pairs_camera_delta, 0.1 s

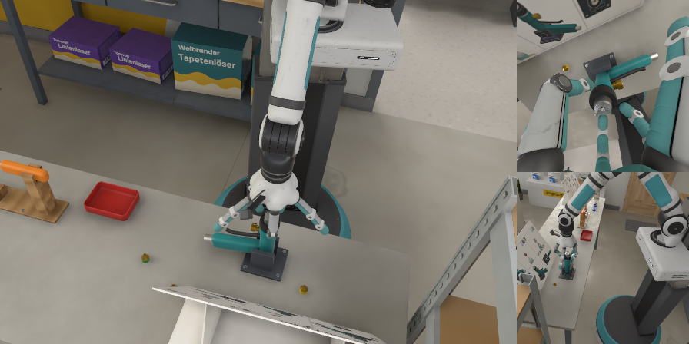R 26 103 1007, -6 67 74, -1 -74 67, 58, tips 0 -37 147, 113 -37 129, 22 30 147, -22 30 147, -113 -37 129. Base. Camera 1779, 6 -68 -73

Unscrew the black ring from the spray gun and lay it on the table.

position x=+0 y=+2 z=+3 rotation rx=-0.1 ry=+0.0 rz=+0.0 grip=-19 thumb thumb_x=+0 thumb_y=+10 thumb_z=+0 index index_x=+0 index_y=+0 index_z=+0 middle middle_x=-6 middle_y=-9 middle_z=+0 ring ring_x=+6 ring_y=-9 ring_z=+0 little little_x=+0 little_y=+0 little_z=+0
